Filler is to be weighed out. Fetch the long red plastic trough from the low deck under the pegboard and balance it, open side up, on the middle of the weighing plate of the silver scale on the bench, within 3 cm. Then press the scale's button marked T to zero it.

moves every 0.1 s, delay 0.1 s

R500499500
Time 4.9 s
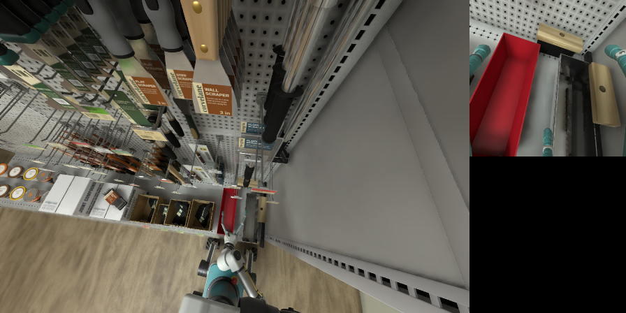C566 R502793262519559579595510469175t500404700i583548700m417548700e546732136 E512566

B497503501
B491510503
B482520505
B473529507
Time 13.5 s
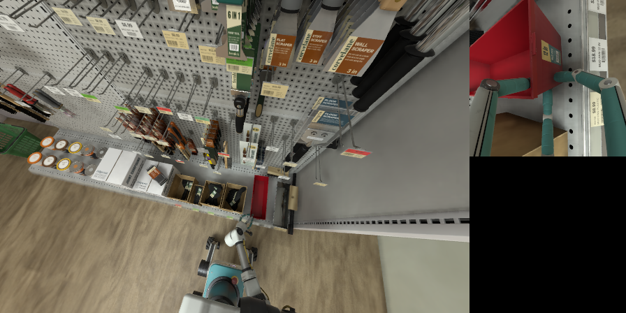C566 R534838266553567551445574461013t500494700i515508700m487507699e528739159 E512566

Rt500505498i491495497m508496498
Rt500502500i498499500m501499500
Rt500501499i497499499m501499499
Rt500508497i488493496m511494496
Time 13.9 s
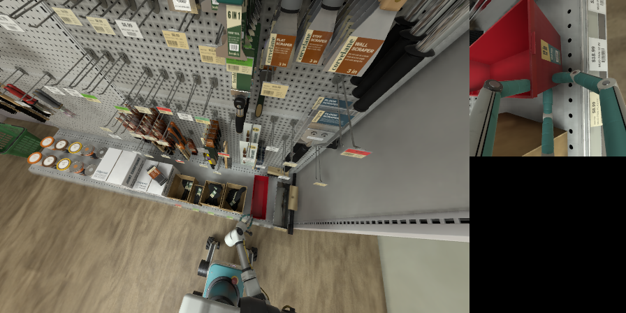C566 R534838266553567551445573460008t500497699i513507699m489506699e528739159 E512566

Rt500515493i478488490m521488491
Rt500517492i475485488m524486489
Ri475486488
hold
Rt500515494
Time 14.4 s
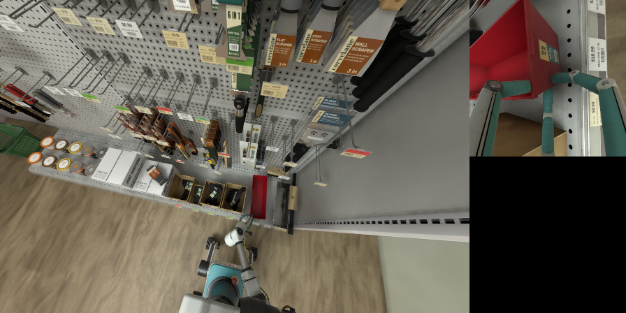C566 R534838266553568551445573460003t500500697i511506699m491506698e528739159 E512566

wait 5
R500498500t500514494i475488488m523486489
hold
hold
R500494499
R499489498
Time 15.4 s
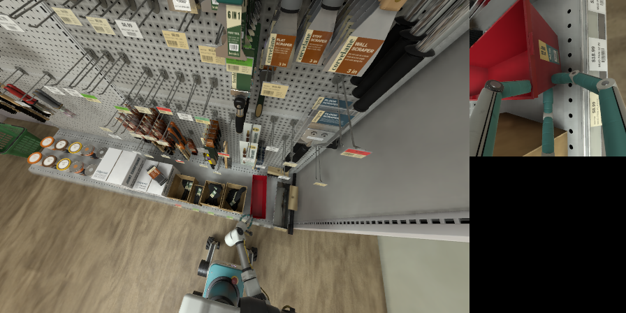C566 R534838266553568551445573460003t500500697i511506698m491506698e528739159 E512566

R499480497
R499470496502500499500e503497484
R499462494502501499500e504495479
R497455490e503494475
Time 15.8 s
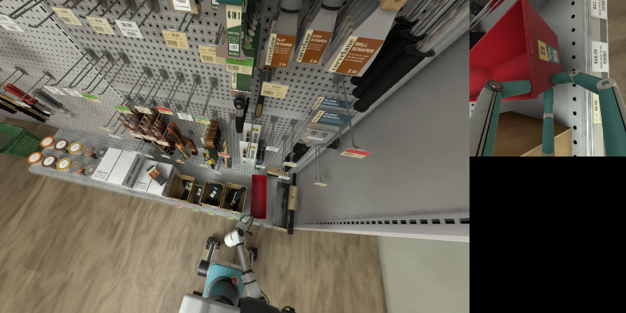C566 R534831265553568551445573460003t500500697i511506698m491506698e528738154 E512566

R496451486502502499500i474488488
R495449481502503499500
R494450479502503499500
R495453479502504499500
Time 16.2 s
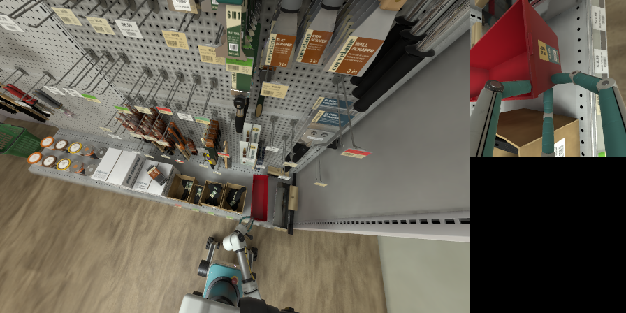C566 R532816260554568550444573462003t500500697i511506698m491506698e528735144 E512566

R496462482
R497473487e497494486
R498484492
R499491496501501499500i473489488
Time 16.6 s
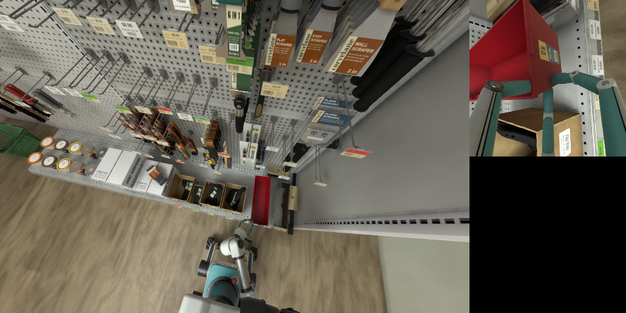C566 R531806255556567549443574464003t500500697i511506698m491506698e526732138 E512566

R499496498
hold
R499498500502500499500
hold
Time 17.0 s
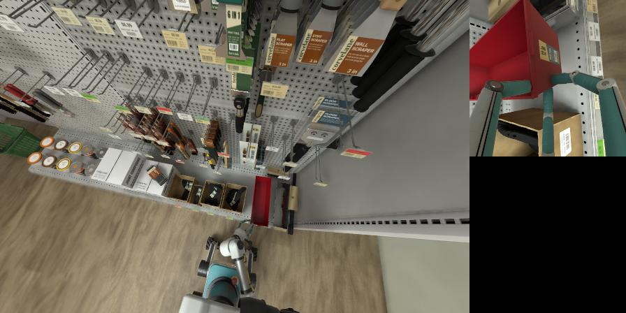C566 R531805254556567548443574464003t500500697i511506698m491506698e526732138 E512566

hold
E499498
E494482
E485455
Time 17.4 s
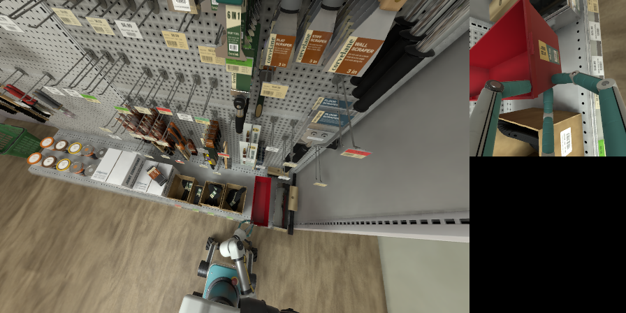C565 R531805254556567549443574464003t500500697i511506698m491506698e527732138 E512565

E476429
E473421
E478436
hold
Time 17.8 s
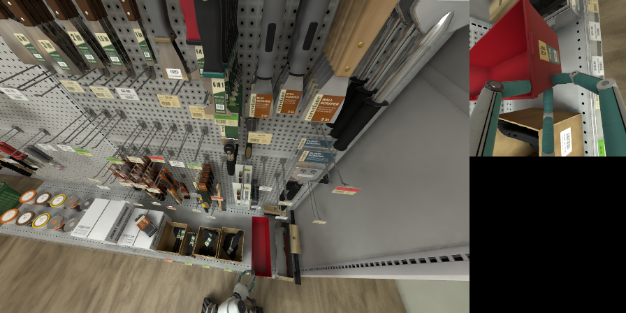C549 R529811253551567555447574459003t500500697i511506698m491506698e536737136 E506548

Rt500513495i473490488m524485488
hold
hold
hold
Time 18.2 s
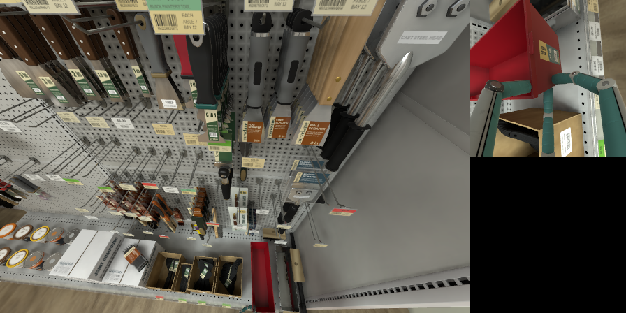C545 R529812253549567556448574457003t500500698i510507698m491506698e538739136 E505545

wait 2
B498500500
B492500500
B482500500
B472500500
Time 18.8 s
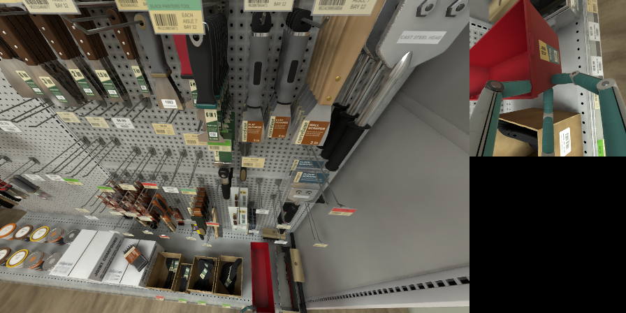C545 R528812252549567555448574457003t500500698i510507698m491506698e538738134 E505545

B464500500
B456500500
B449500500
B442500500
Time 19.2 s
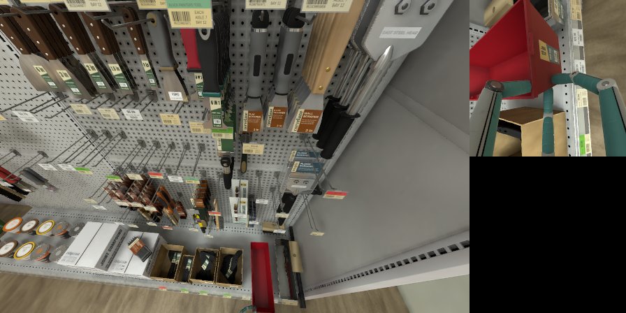C545 R528812252549567555448574457003t500500698i510507698m491506698e538738133 E505545

B437500500
B434500500
B431501500
R500499500 B430501500
